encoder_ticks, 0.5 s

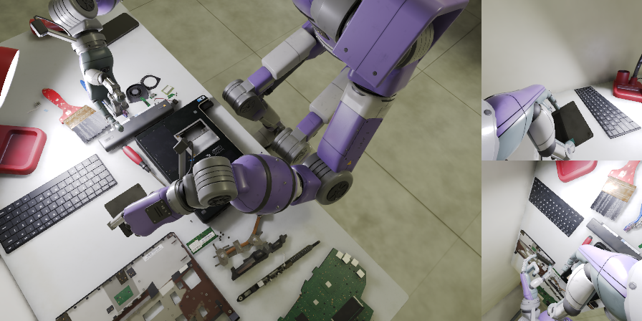R joints 84 59 -41 112 105 -57 116, 548 -90 206, 2 100 2, 26 1 -97, 47, tips 15 5 123, 15 89 124, 7 44 74, -10 40 66. L joints 65 14 -18 111 24 -72 36, 632 56 97, 13 -48 -87, -99 -3 -13, 45, tips 15 -7 120, 15 -89 118, 7 -44 64, -10 -42 57. Torso joints 100. Base. Camera 655 340 788, -35 -30 -89, -76 65 8
2999,2720,1581,3327,3243,1397,3370,47,15,5,123,15,89,124,7,44,74,-10,40,66,2787,2206,1849,3307,2323,1232,2454,45,15,-7,120,15,-89,118,7,-44,64,-10,-42,57,100,0,0,2048

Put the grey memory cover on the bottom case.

3011,2705,1564,3351,3191,1413,3431,47,15,4,123,16,89,124,7,44,74,-10,40,65,2660,2196,1933,3368,2485,1423,2437,29,14,-13,119,15,-78,117,7,-44,64,-10,-41,58,100,0,0,2048
